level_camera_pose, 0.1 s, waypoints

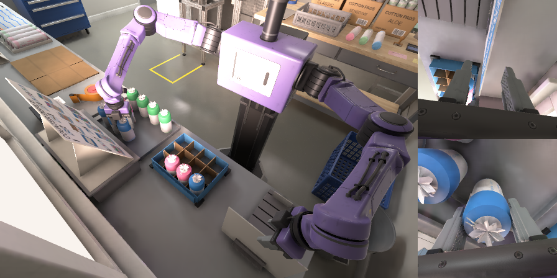R -358 700 644, 0 100 0, 100 0 9, 60. L 178 538 141, -25 95 21, -64 0 -77, 45. Base. Camera 808, 4 77 63, 100 -5 0
R411675411500600500600500509060 L545634285475595521436500423045 B500500500

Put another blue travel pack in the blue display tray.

R416665408500600500600500509055 L545634285475594521436500423045
